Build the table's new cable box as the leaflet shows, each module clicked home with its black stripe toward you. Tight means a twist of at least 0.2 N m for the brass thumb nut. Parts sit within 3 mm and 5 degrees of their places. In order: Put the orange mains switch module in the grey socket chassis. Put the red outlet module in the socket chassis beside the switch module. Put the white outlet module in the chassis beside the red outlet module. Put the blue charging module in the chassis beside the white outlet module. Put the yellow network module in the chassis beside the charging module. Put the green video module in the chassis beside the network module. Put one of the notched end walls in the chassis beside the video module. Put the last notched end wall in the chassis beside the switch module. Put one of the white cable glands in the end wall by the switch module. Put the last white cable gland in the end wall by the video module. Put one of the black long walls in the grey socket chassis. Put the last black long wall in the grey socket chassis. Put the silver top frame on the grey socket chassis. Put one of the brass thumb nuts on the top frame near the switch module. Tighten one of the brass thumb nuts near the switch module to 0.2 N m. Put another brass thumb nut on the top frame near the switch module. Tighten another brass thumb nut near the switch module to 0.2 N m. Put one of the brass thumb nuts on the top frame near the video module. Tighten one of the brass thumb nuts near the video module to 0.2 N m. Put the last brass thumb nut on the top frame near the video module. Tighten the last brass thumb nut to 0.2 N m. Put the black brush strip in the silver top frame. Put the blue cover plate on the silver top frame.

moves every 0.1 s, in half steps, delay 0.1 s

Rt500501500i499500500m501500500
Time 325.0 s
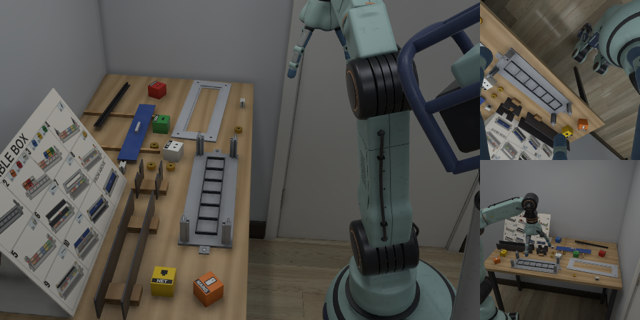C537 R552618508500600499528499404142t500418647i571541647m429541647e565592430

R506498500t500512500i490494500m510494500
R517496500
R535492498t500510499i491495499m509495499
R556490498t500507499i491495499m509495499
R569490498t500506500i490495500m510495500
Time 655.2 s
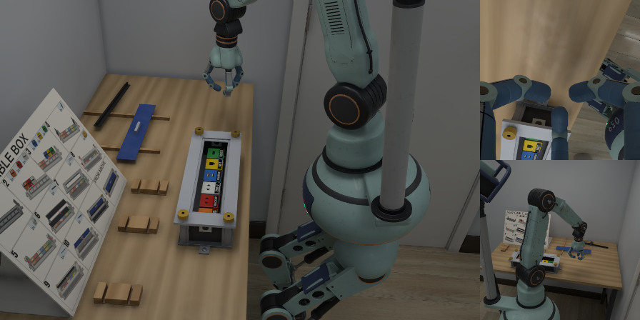C537 R500672568501600500596499471022t500481632i516510632m484509632e548553521

B510464500
B510466500
B509468500
B508471500
B507473500
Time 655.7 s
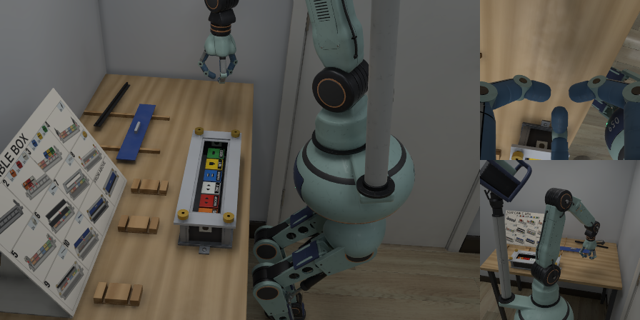C537 R495672587501600500596499471022t500481632i516510632m484509632e544553540

B506477499
B505481499
B504485500
B503490501
B502494500
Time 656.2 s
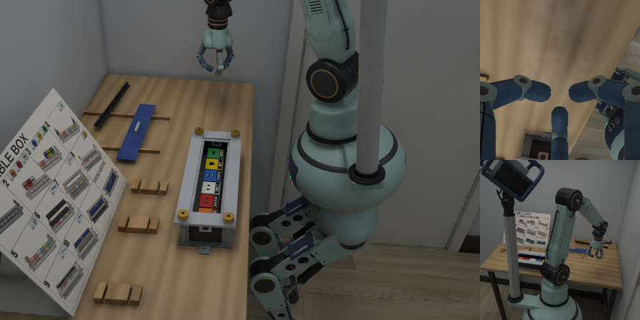C537 R492672598501600500596499471022t500481632i516510632m484509632e541553552

hold
hold
R485504499
R467508498500498500500
R438514496498496499500
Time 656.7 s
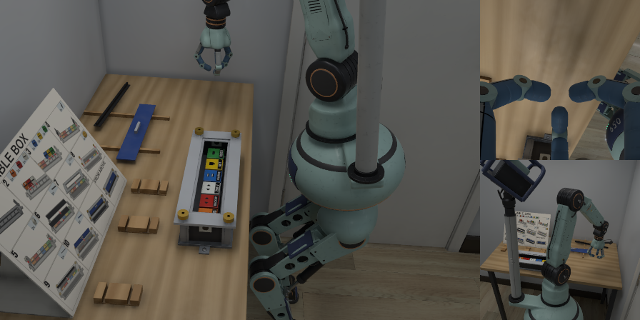C537 R489673599501600500596499471022t500481632i516510632m484509632e538554555

R415518493497494501500
R402522493497494501500
R398522493497494501500
R386526491497492501500
R373528490497492503500
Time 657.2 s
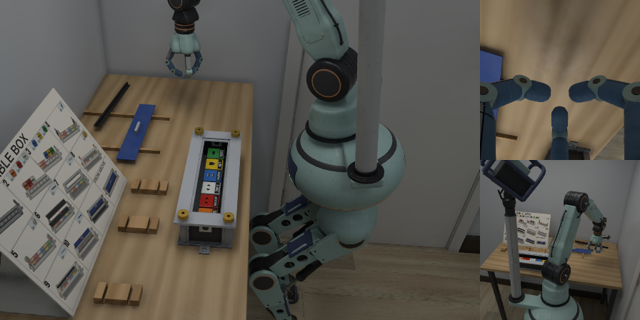C537 R462679597502600498597498478022t500481632i516510632m484509632e521564561

R367530490497492503500
R365530490497490503500
R371530490497490503500
R377532492499492504500
R387536494499494504500
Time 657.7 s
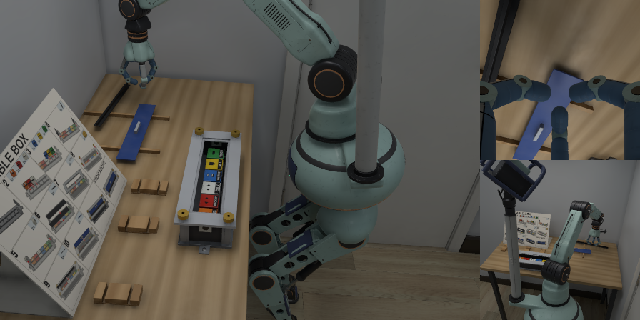C537 R430687594502600495599498485022t500481632i516510632m484509632e503582566

R404538494499494504500
R433536496499496502500
R465530497499498502500
R487516499
hold
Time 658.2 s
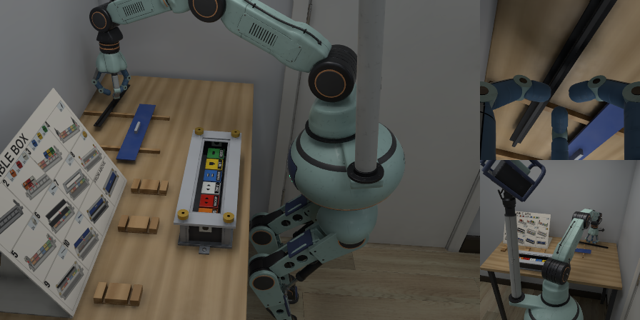C537 R412696593501600494599498489022t500481632i516510632m484509632e489605568

hold
hold
hold
R499500502
hold
R499500502
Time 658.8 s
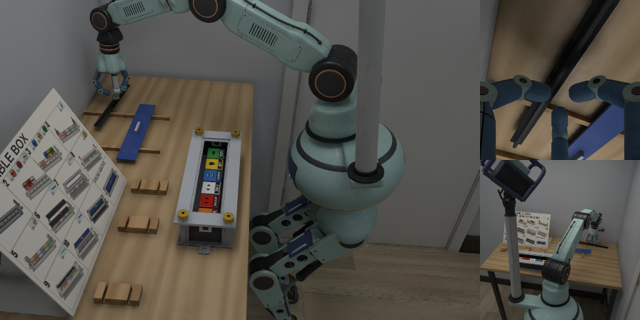C537 R412696593500600494599499489022t500481632i516510632m484509632e489605568

hold
hold
hold
R500514500
R501528498
R501534498
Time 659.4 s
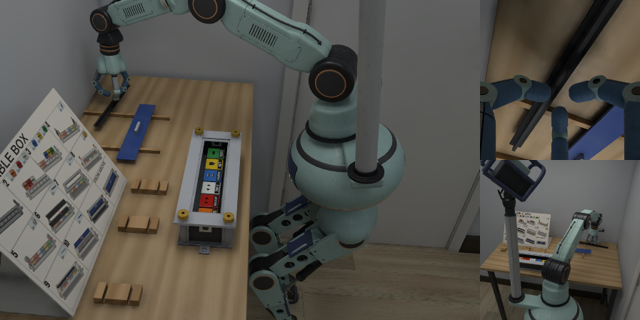C537 R412698593501600494599499489022t500481632i516510632m484509632e489606568

R500532500
R500520500
hold
hold
Rt500506500i496498500m504498500
hold
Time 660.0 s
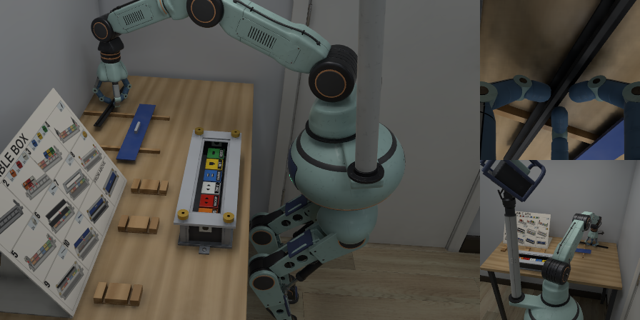C537 R412703593501600494599499489021t500481632i516510632m484509632e488609568

Rt500505500i496497500m504498500
Rt500504500i496497500m504498500
Rt500504500i496497500m504498500
Rt500499500i501500500m504497500
Ri501500500m504497500
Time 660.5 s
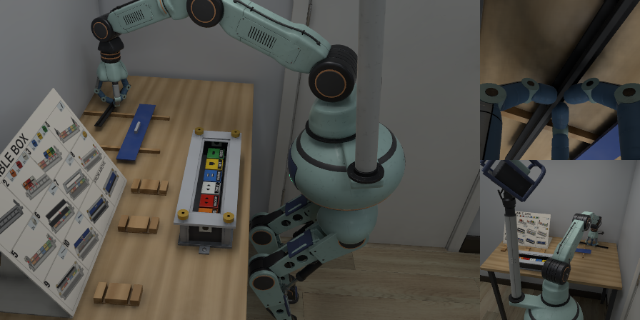C537 R412703593500600494599499489009t500487633i511507633m490507633e488608568

Rm505497499
Rm503498499
Rt500503498i497498498m502498498
Rt500506497i494497496m503497496
Rt500507496i492496495m505496495
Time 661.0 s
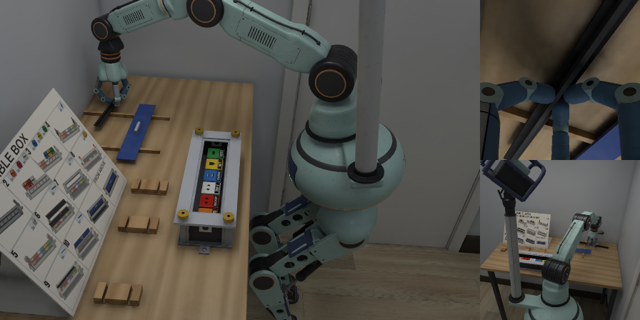C537 R412703593501600494599499489007t500486633i511506632m493505633e488608568

Ri495497496
Rt500506497i497496498m505494496
hold
hold
hold
hold
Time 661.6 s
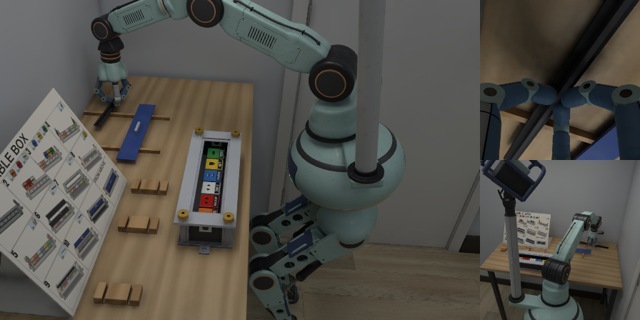C537 R412703593501600494599499489004t500487632i507506631m494505632e488608568

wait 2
R500498500
R500486500m504493495
R500470500i496496497m505495495
R500440500
R504418495500496500500
R521420474500478500500
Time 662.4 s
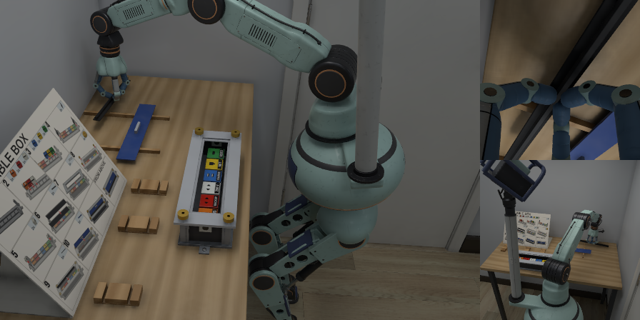C537 R412696593500600494599499489004t500487632i507506631m494505632e489605568

R540438451499458502500
R553458439501446503500
R558478432501440503500
R562490427501436503500
R563494423501434503500
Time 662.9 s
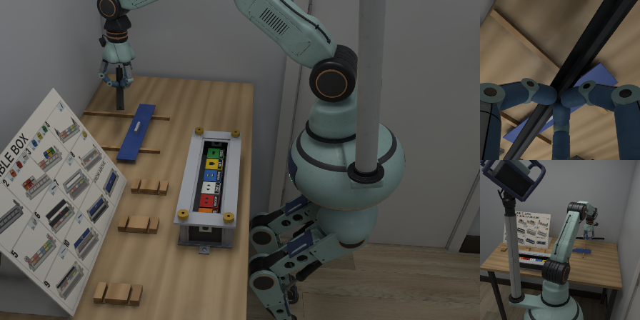C537 R422681580500600495596501527004t500488632i507506631m494505632e499584560

R566496422502432501500
R565496424502432501500
R565494424501432503500
R566494422499432502500
R566494422500432500500
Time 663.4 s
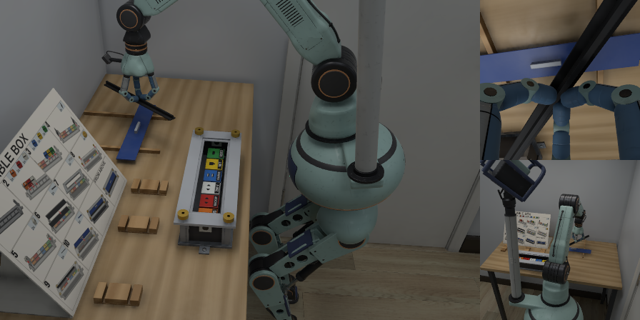C537 R440680559500600497561503580004t500488632i507506631m494505632e512569549

R566494422502432501500
R563496423502432501500
R565496424500432500500
R566494422500432500500
R564494422500432500500
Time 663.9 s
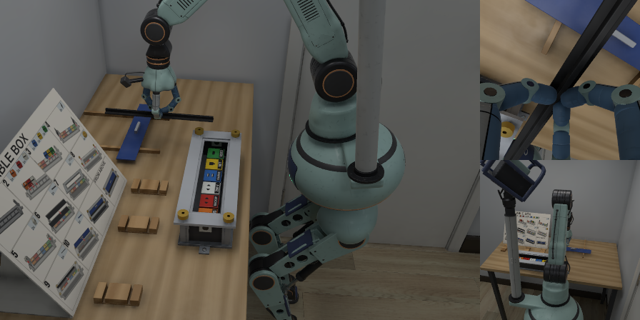C537 R458679538500600498500502600004t500488632i507506631m494505632e525560541

R564494422500432500500
R565496424500434500500
R566496422500432500500
R565494424500432500500
R566494422501432498500
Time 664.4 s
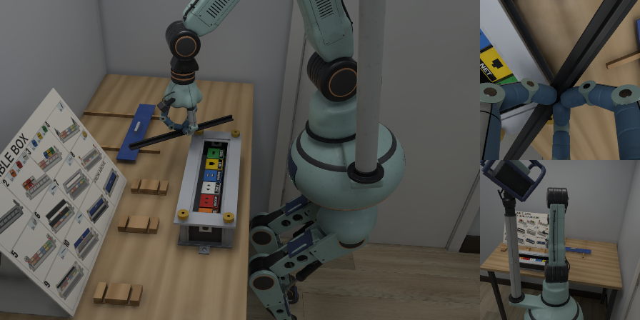C537 R475677517500600500440500580004t500488632i507506631m494505632e536554536

R565496424501434498500
R559496428499436497500
R555498433499442497500
R551506438500446500500
R545512442500452500500
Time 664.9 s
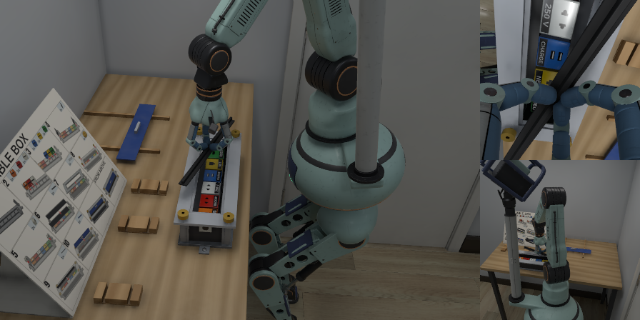C537 R492676497500600501405500530004t500488632i507506631m494505632e542552534

R532518461499468497500
R517520479499482497500
R505514493
hold
hold
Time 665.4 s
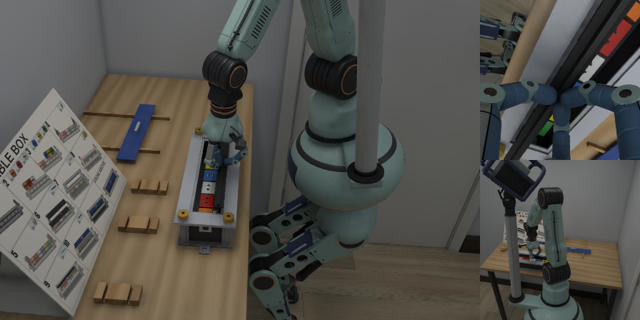C537 R500680488501600501400501503004t500488632i507506631m494505632e541553530

hold
R499512504
R497526507
R498526506
R497518501
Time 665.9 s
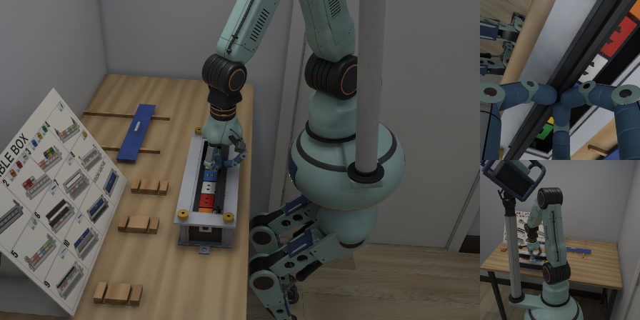C537 R500683489501600501400501504004t500488632i507506631m494505632e539554529

R499510497
R500504494
hold
R500502500497500501500
R500504500
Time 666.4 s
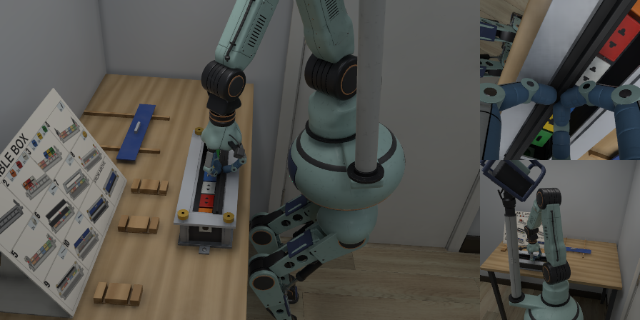C537 R499686488501600501400501504004t500488632i507506631m494505632e537555527

R502504501
R504502501
R506500502
hold
hold
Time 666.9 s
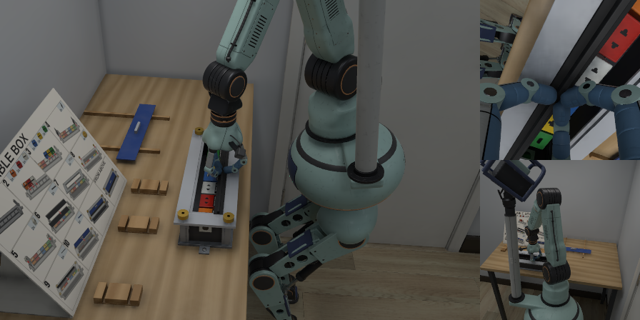C537 R500687489500600500400500504004t500488632i507506631m494506632e537555527

Rt500504497i497497497m504496496
Rt500501499i499499499m501499499
Rt500499500i501500500m499500500
Rt500497500i503501500m497501500
Rt500495500i505502500m496502500
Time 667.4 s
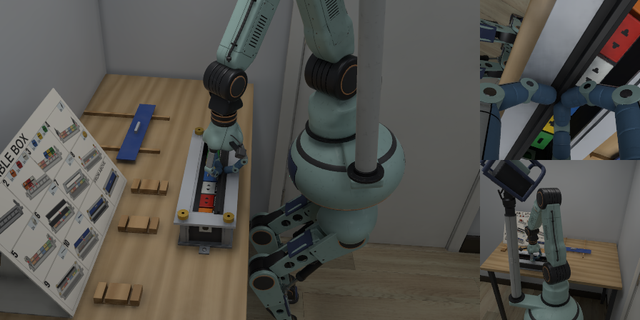C537 R500687489500600500400500504006t500486633i508506631m493506632e537555527

Rt500493500i508504501m490505500
Rt500496500i507503501m491503500
Rt500499500m494502500
Rm498500501
hold
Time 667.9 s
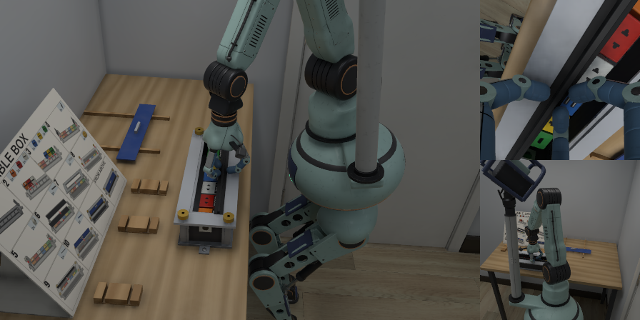C537 R500686489500600500400500504022t500480633i516510632m484510632e537555527

hold
R501490498
R501478498
R500474500
R500476500
R500484500500502500500
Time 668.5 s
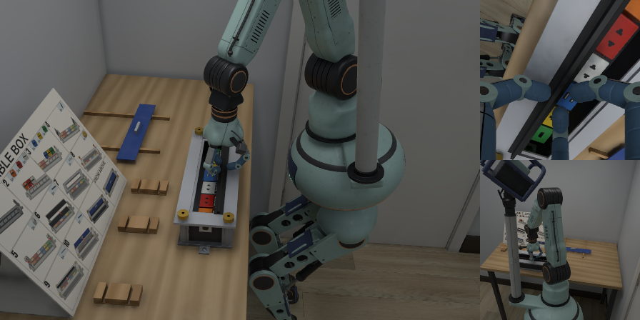C537 R500683488500600500400500504022t500481633i517510632m484510633e540554529

hold
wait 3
Ri500500501
Rt500493506i506503507m493503506
Rt500476513i523513515m477513514
Rt500455515i539522515m461522515
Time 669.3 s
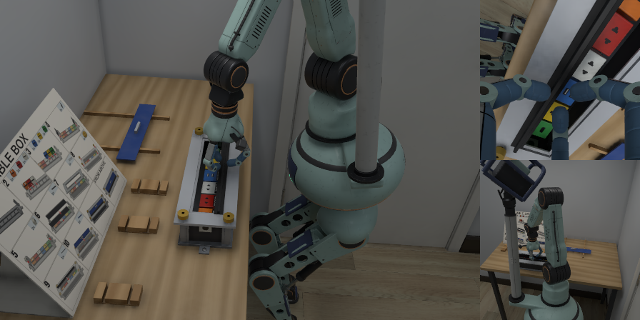C537 R500681488500600500400500505031t500476637i520512637m480512637e541553530

Rt500449507i545526507m455526507
Rt500462500i533519499m467519499
hold
hold
hold
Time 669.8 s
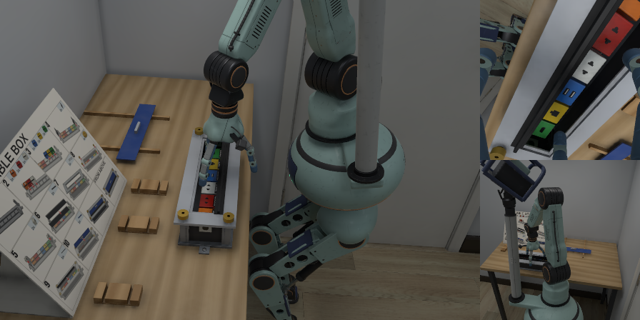C537 R500681488500600500400500505142t500419647i570540647m431540647e541553530

Rm499501500
Rt500497498i502501499m500500499
Rt500509503i494496502m506496502
Rt500509503
Rt500509503i494496502m506496502
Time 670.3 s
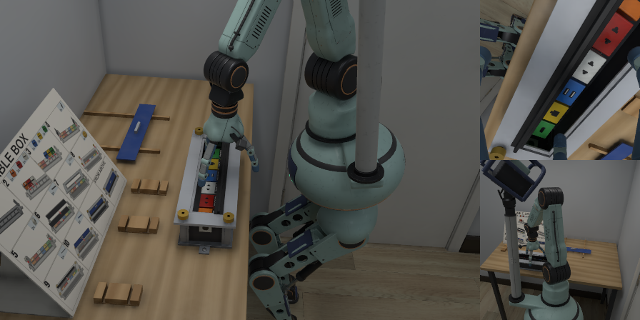C537 R500681488500600500400500505141t500422648i568539647m432539647e541553530

Rt500509503i494496502m506497502
Rt500509503i494496502m506497502
Rt500509503i494497502m507497502
Rt500509502i493497502m506496502
Rt500509501i493497501m506496501
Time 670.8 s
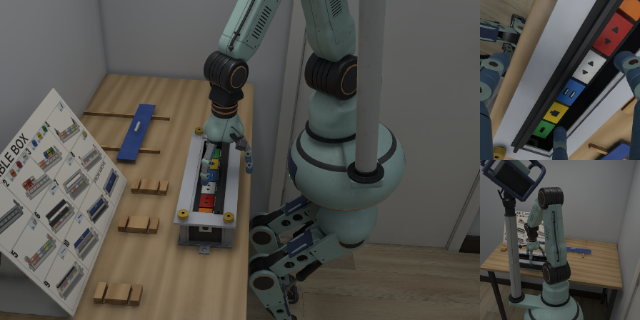C537 R500681488500600500400500505118t500436652i559534650m441534650e541553530

Rt500509501i494496501m506496501
Rt500509501i494496501m507496501
Rt500509501i494496501m507497501
Rt500509501i494496501m507496501
R499496502t500509500i493496500m506496500
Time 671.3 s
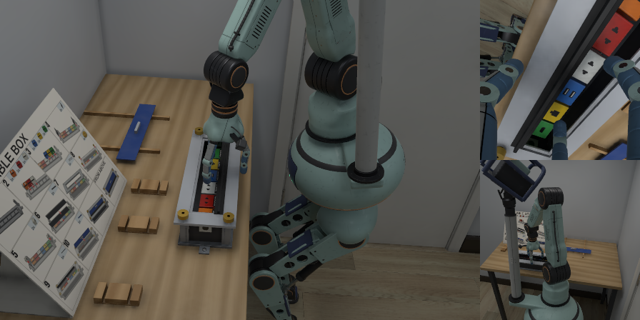C537 R500681488500600500400500505096t500449654i551529652m450529652e541553530

R497484503t500508499i493496500m506496500
R487472512t500506499i493497500m506496500
R464466538t500506499i493497500m507497500
R442472562t500506499i494496500m507497500
R426488577t500505499i494496500m506497500
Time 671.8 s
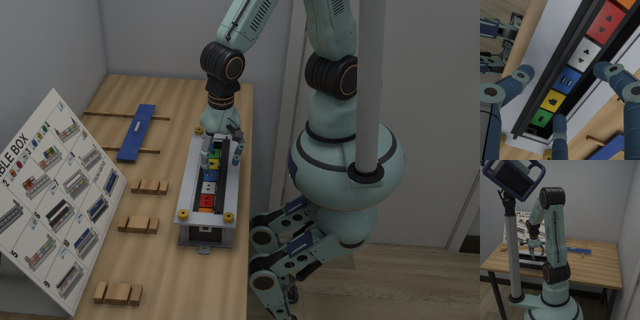C537 R495675494500600499400500505071t500462653i540523652m460523652e544552535

R418506582502498501500t500504498i494496499m506496499
R411518588t500504498i494496499m506496499
R409522594t500504498i494496499m506496499
R407522598t500505498i494497499m506496499
R406522597t500505498i494497499m506496499
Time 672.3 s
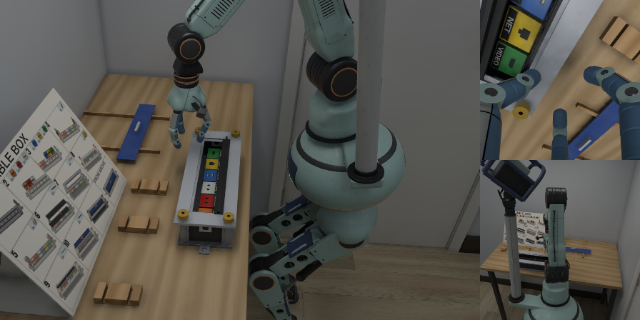C537 R472677518501600499400501504052t500469650i531517651m469518651e531556537

R406522597t500505498i494497499m506497499
R406524595504500501500t500504498i495497499m505497499
R412524591t500504498i496498499m504498499
R417526584
R423530578502500501500i498499499m502499499
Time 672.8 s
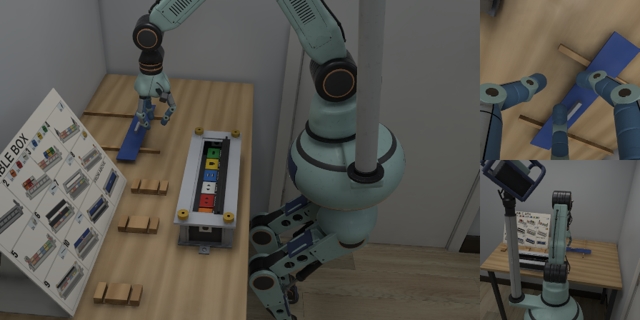C537 R450682541501600500400501504037t500476648i524514650m476514649e517565541

R437534566
R458532542i499499499m501499499
R480526520i499499499m501499499
R493514506i499499499m501499499
Ri499499499m501500499
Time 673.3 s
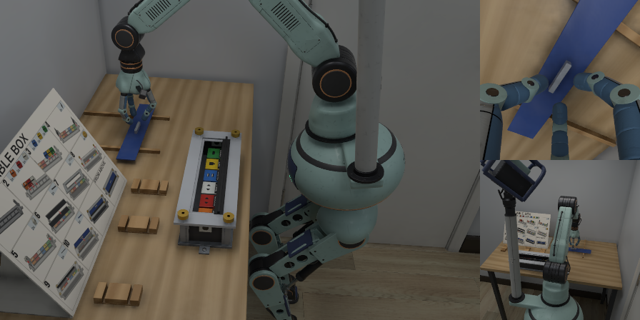C537 R436691555502600500400502504032t500477647i522512648m479512648e504576547

Ri499499499m501500499
Ri499500499
Ri499500499
hold
R500510500
R498526499
R498534499
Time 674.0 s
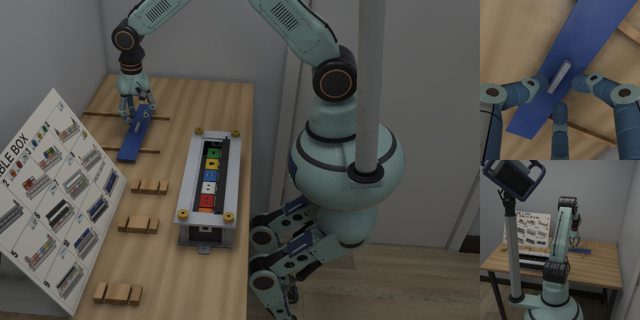C537 R436692555501600500400501504030t500477647i520511647m480512647e504576547

R498534499500502500500
R500524500
hold
hold
R500500500t500503500i498499500m503498500
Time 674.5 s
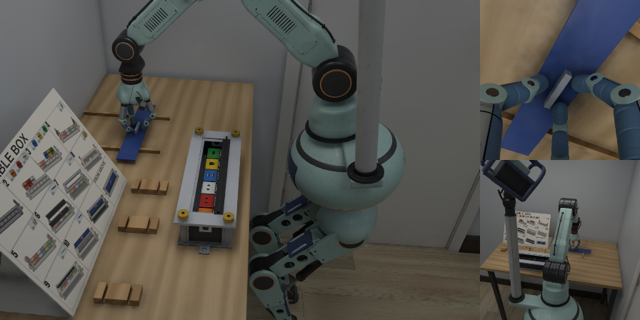C537 R435698555501600500400501505030t500477647i520511646m480512647e501579547

Rt500506500i496498500m505497500
hold
Rt500506500i496497500m505497500
Rt500506500i496497500m505497500
Rt500506500i496497500m505497500
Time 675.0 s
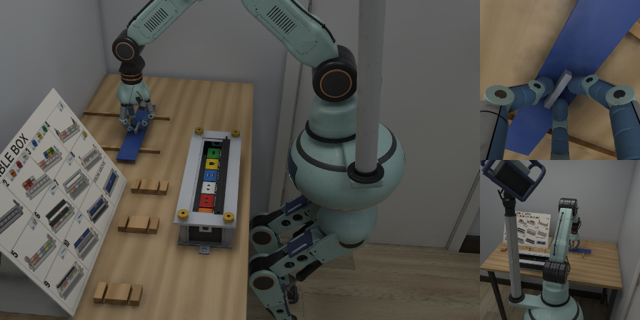C537 R435698555501600500400501505017t500484647i515509647m486508647e501579547

Ri495498500m505497500
Rt500500499i499500500m506496499
Rm506496499
Rm506495499
Rt500505498i497497498m503497498
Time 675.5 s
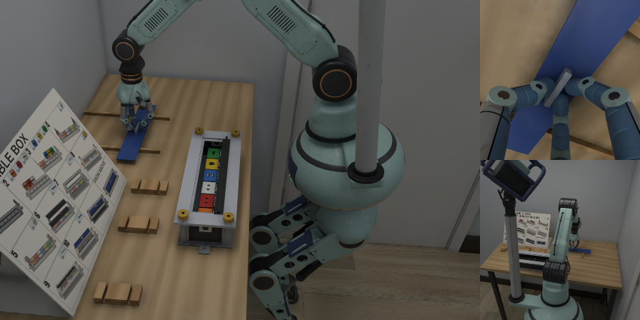C537 R435698555501600500400501505011t500485647i512508647m491506648e501579547

R500502500t500514494i486491492m512492491
Rt500521489i478487485m520487484
Rt500523486i478486483m522484481
Ri481486485
Rt500522487m520483483
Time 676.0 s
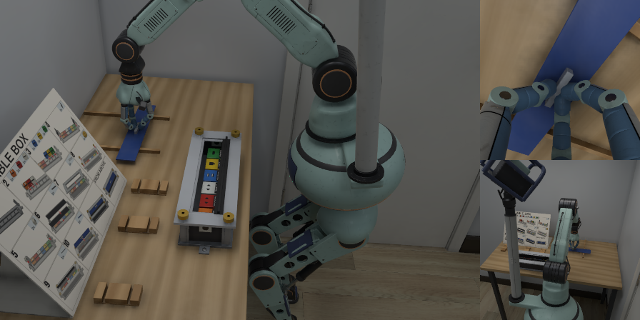C537 R435698555501600500400501505003t500488646i506506644m496506645e501579547

Rt500521488
hold
Ri482485486m519482483
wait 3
Rt500522487i483485486m518482483
R500488500
R501474498
R519462479
R543458450i484484486m518481483
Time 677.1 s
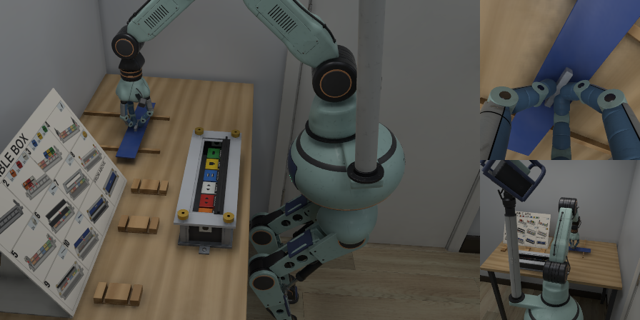C537 R436695555501600500400501505003t500487646i506505644m495505645e502578547

R559458428
R567460419
R574460411m517481484
R579460404
R581458400
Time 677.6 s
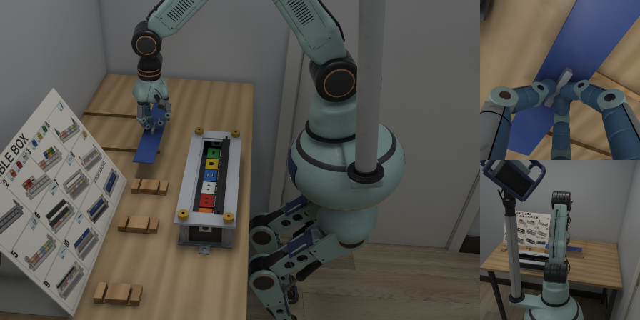C537 R455683531500600501400500505003t500487647i506505644m495505645e520562538

R581458400498498499500t500523486i485484487m516481484
R582458401
R582458401
R579462404499500497500
R576468407
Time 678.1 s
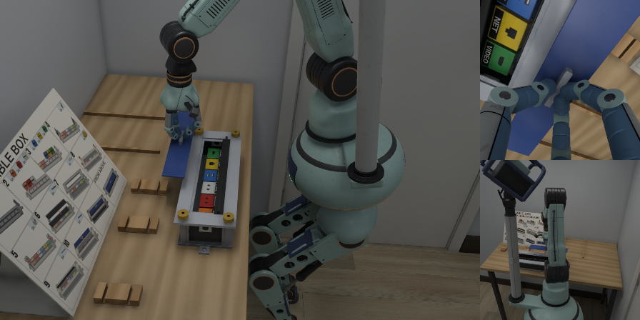C537 R475673507500600501400500504003t500487647i506505644m495505645e535555534

R569488415i486484487m515480484
R563512423
R543526448
R521532474
R505524491i487484488m514480485
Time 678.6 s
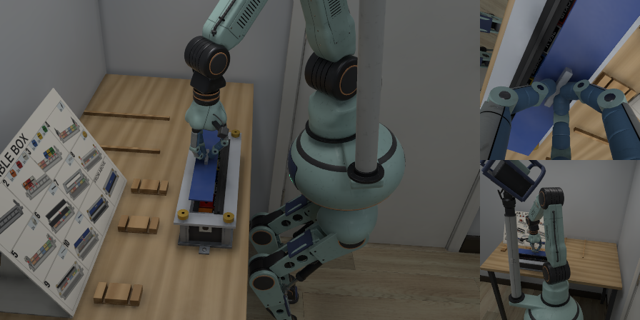C537 R490674488500600501400500504003t500487647i506505644m495505645e540553531

hold
hold
R500512506500500489500
R499526513501500479500
R497526507502500484500
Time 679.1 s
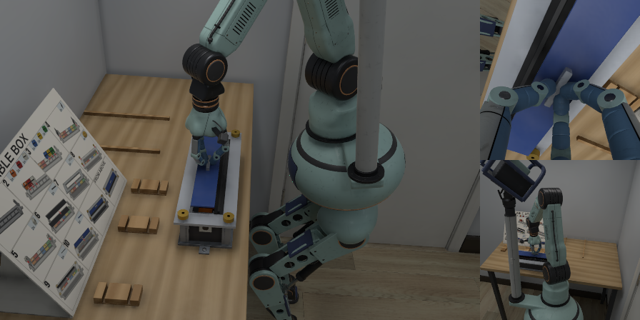C537 R491678489506600501400506504003t500487647i507505644m495505645e537555529

R499518502i488484489m513479486
R497508497
R493502495499500502500
R495502496499500508500
R503506499499500515500t500524485i489484489m512479486
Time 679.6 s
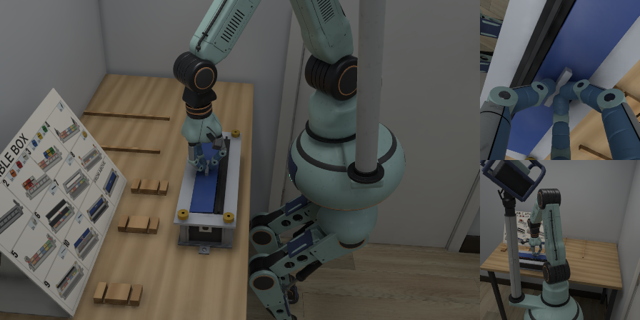C537 R490682489510600501401510504003t500487647i507504644m495504645e532557526

R504504500498500512500t500523487i480488484m522486481
R504504500498500506500
hold
R500500500499500502500
hold
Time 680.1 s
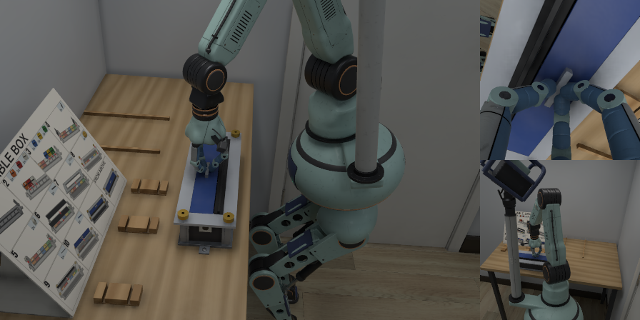C537 R490683489502600500400502504002t500487647i506505644m496505645e534556527

hold
R500500500t500517491i485490489m517488487
Rt500506497i494496496m506496496
Rt500499500i501500500m499500500
Rt500497500i502501500m497501500
